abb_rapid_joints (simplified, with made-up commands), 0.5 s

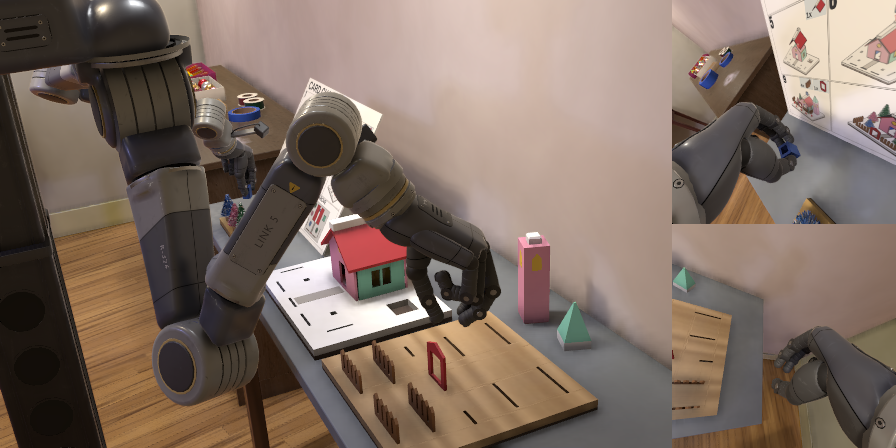R joints 85 31 -32 120 34 -108 -5, 331 -467 222, 0 0 -100, 91 -42 0, 14, tips 15 32 124, 24 61 125, 6 62 125, -10 41 66, -22 39 60. L joints 104 74 -120 98 21 -53 90, 345 550 42, 4 5 -100, -51 -86 -6, 15, tips 15 -31 124, 24 -61 126, 7 -61 126, -10 -41 61, -22 -40 55. Torso joints 617. Base. Camera -2 -1113 635, 29 88 -39, 93 -35 -9
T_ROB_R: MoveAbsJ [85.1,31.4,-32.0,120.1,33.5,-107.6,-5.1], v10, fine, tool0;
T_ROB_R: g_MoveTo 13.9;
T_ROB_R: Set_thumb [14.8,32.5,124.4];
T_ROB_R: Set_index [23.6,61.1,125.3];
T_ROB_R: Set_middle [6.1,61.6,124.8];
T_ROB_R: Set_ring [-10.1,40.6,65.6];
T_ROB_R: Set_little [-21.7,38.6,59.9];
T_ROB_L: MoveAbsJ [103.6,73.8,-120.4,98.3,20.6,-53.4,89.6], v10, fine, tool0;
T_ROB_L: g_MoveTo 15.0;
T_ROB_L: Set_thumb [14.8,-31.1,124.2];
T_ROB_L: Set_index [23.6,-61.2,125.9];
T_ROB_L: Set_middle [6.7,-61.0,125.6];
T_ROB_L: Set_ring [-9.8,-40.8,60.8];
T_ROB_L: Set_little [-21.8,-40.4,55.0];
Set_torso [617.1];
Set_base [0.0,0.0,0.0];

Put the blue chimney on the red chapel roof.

T_ROB_R: MoveAbsJ [85.0,31.6,-31.9,120.1,33.6,-107.7,-5.0], v10, fine, tool0;
T_ROB_R: g_MoveTo 14.1;
T_ROB_R: Set_thumb [14.8,32.6,124.6];
T_ROB_R: Set_middle [6.1,61.2,124.8];
T_ROB_R: Set_ring [-10.1,40.6,65.1];
T_ROB_R: Set_little [-21.2,39.1,59.7];
T_ROB_L: MoveAbsJ [100.1,73.6,-136.2,113.4,-14.6,-65.1,116.6], v200, fine, tool0;
T_ROB_L: g_MoveTo 0.3;
T_ROB_L: Set_thumb [15.4,-34.7,123.4];
T_ROB_L: Set_index [23.1,-59.3,125.2];
T_ROB_L: Set_middle [6.6,-59.9,124.9];
T_ROB_L: Set_ring [-9.9,-41.0,60.7];
T_ROB_L: Set_little [-21.5,-40.4,54.9];
Set_base [-0.1,0.0,0.0];
